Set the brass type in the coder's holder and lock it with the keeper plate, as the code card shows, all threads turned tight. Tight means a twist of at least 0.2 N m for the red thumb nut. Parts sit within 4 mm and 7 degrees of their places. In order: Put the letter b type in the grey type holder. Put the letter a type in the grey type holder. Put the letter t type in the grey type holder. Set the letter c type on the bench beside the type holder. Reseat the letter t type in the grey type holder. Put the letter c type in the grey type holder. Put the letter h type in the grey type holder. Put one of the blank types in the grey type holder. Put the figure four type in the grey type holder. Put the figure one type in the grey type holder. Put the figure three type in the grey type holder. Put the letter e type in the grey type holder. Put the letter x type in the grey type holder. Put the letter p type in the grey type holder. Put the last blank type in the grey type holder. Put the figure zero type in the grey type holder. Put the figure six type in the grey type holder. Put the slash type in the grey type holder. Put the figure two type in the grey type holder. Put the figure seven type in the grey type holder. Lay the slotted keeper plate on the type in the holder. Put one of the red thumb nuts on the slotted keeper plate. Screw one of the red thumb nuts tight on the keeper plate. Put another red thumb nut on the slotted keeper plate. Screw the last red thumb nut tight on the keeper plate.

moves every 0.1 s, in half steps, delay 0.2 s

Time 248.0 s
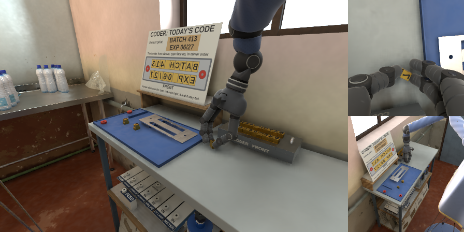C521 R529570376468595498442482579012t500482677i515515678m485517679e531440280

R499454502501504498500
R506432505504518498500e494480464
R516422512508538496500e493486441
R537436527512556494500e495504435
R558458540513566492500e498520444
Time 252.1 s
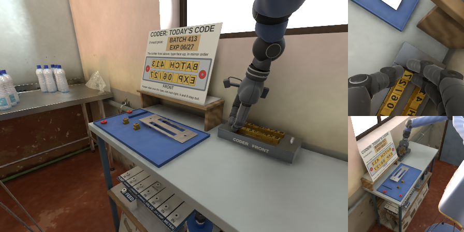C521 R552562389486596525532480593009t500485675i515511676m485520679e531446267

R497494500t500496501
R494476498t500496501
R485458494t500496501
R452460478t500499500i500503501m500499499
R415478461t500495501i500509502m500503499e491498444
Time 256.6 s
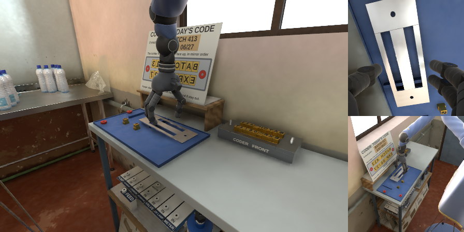C521 R489561408493599508411497454087t500443677i515552678m485553678e525427309

R509498509511584505500t500503500i500497500m500498500e515536462
R507498510511584505500i500499500m500499500e512532469
R509498509510584503500i500498500m500498500e509526477
R507498507512580501500t500506500i500496500m500495500e505522489
R504498508510574500500t500502500i500501500m500501500e504518501
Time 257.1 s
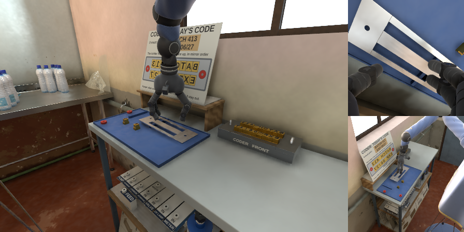C521 R492561411498598520404492527082t500446677i515550678m485550678e529434301

R503500507510566500500e501514513
R501504506507550497500m500503500
R502506504505534496500t500499500
R499504504504518498500
hold
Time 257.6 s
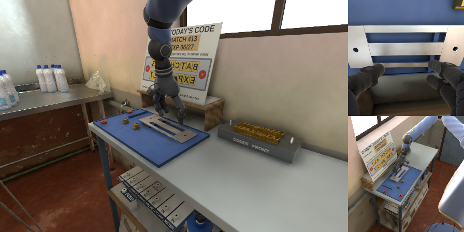C521 R494562413511596525433489573079t500448677i515550678m485550678e529438302

hold
hold
R496510499497498500500
R493520500
R494522501
R496514502
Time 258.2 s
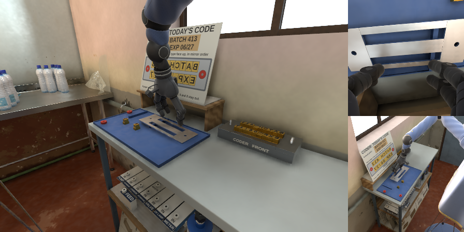C521 R495563413514596525439488578080t500448677i515550678m485551678e529439304

R496508502
R494504501
R494502498
R492500494
R489498492
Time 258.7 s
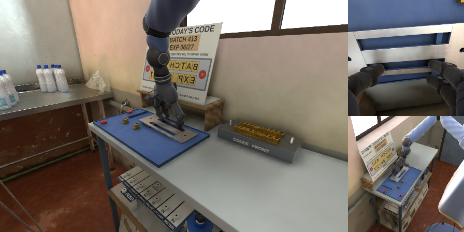C521 R494568413514596524438489578080t500448677i515550678m485551678e530442305

R489496492
R494492495i500501500
R498488499e499492494
R500480500
R499476502500498500500t500496500i500504500m500504500
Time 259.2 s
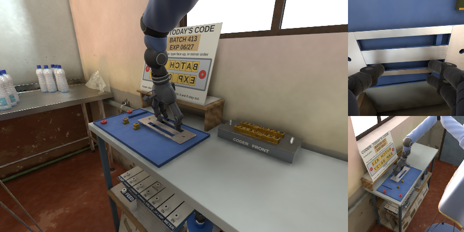C521 R492567412514596525438489578080t500448677i515550678m485551678e530442304

R496478499497482500500t500490500i500510500m500510500
R495484496494464501500t500490500
R495488494494448501500e502494474
R490492493492438501500e502490477
R489494492490430500500e499490492
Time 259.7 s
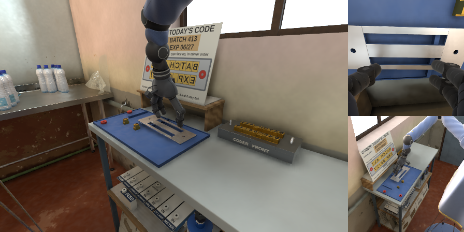C521 R492563412511596525432490572092t500442677i515556678m485556678e529439302

R489494495490426500500e497490500
R491496496490422497500e495486514
R489498495491420496500e492484524
R491498496490422493500e490478530
R492498494490424493500e487476538
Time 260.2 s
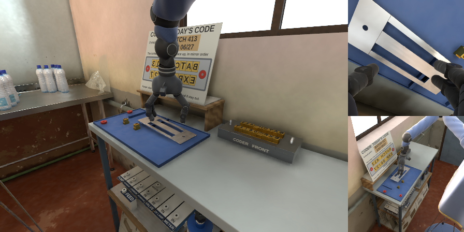C521 R490562409496598518401494513100t500438677i515560678m485560678e529435301

R491498496492426494500e486476539
R492500497493430493500e488476533
R494502498496438492500e487482535
R494502498497450493500
R496500499498470496500
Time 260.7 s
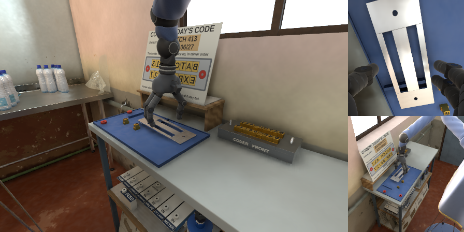C521 R488562408493600507416498446100t500438677i515560678m485560678e525428310

hold
hold
hold
R497510500500502500500
R497522498498504499500
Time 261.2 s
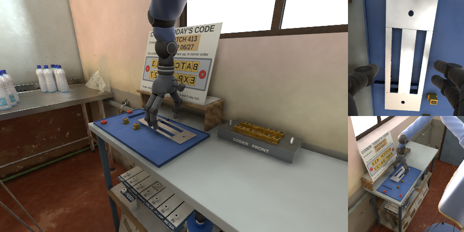C521 R488563408494600504431499428100t500438677i515560678m485560678e524425313

R497526498
R497522500500502500500
R497516500
R498510499t500506500i500496500m500495500
Rt500507500i500495500
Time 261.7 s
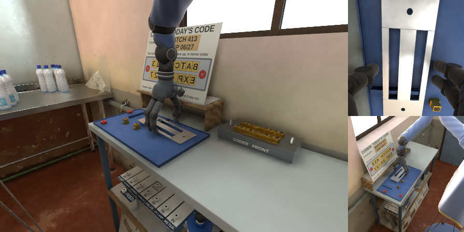C521 R488568407495600503430498429100t500438677i515560678m485560678e524429315

R497500500t500506500i500495500m500495500
Rt500502500i500495500m500495500
Rt500496500i500495500m500495500
Ri500495500m500499500
Rt500501500i500498500m500498500
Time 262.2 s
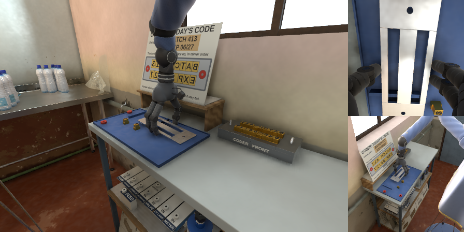C521 R488570407495600503430498429091t500443677i515556678m485556678e525430315

Rt500509500i500495500m500494500
Rt500515500i500491500m500490500
Rt500514499i500490499m500490499
R497494500t500515499i500487499m500487499
R497472500e496482495
R502446497
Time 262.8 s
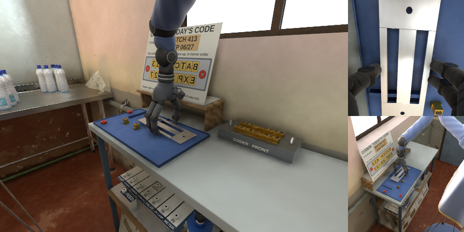C521 R488570407495600503429498429087t500443677i515553678m485553678e525430315

R521428481
R543430462498500499500
R569450446e503472428
R584478435497500498500e506486423
R591494430498500496500e508500424
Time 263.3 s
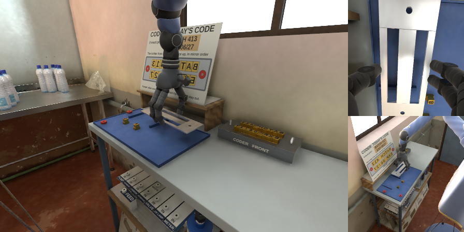C521 R495556402495600503430499429087t500443677i515553678m485553678e524422307

R591496430498500496500e513524421
R591494433496500495500e516538420
R594496432e509530433
R598496440e503514445
R601496450498500496500e501508461
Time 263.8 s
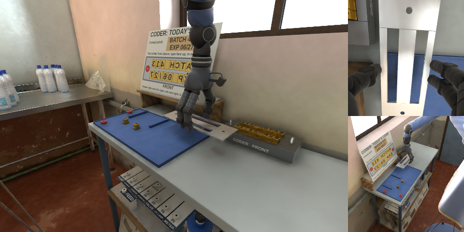C521 R520555384497600501430499429087t500443677i515553678m485553678e527424285

R607496464496500495500e501508481
R611494480e503508500
R609494507e504510528
R603494528e509524546
R589496538e511536550
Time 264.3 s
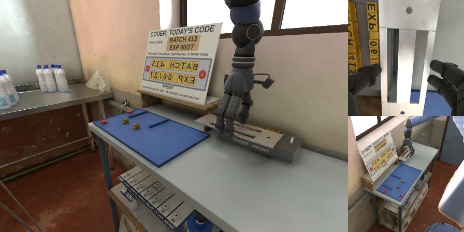C521 R549555374499600499430499429087t500443677i515553678m485553678e528426275

R571498535e509534549
R547504527e505522541
R525512516
R510508510
R509502509
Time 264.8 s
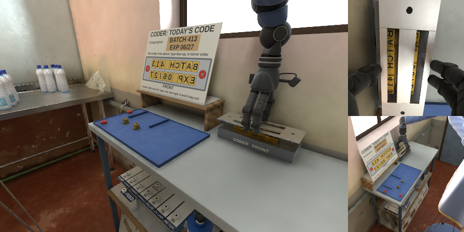C521 R568557381499600499430499429086t500444677i515553678m485553678e529431286

R506500509
hold
R503498507
R494492498
R483488485
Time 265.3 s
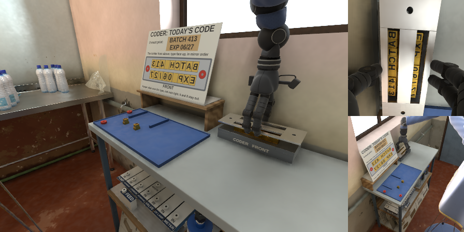C521 R568558381503600502430503429086t500445677i515553678m485553678e529432284

R469480475
R455472467
R428474463
R405486461e496494450
R390496467e496496458
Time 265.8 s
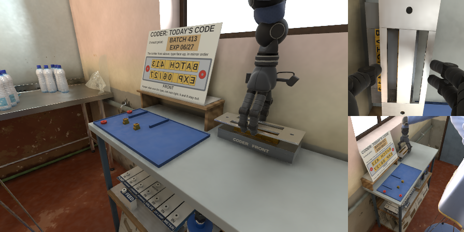C521 R562554376501600500430500429087t500443677i515553678m485553678e529430279

R385498481e497500473
R384500507e500502500
R386498531e502500531
R390496553e503498557
R396496565e503498571
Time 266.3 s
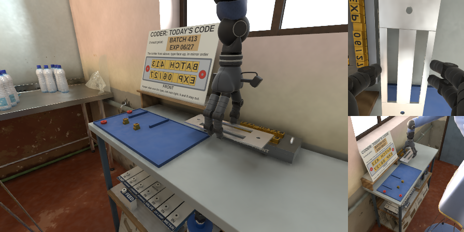C521 R536554370501600500429500429087t500443677i515553678m485553678e528428269

R401496571e502502578
R404496574e499500583
R408496576e497500586
R410496580e493498591
R411496581e489502596
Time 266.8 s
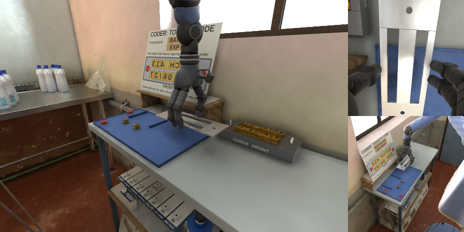C521 R507554388500600499429500429087t500443677i515553678m485553678e528427288

R411496581e486502594
R411496579e482502593
R411496579502500501500e478506595
R412498580e474508597
R412502580e471510595
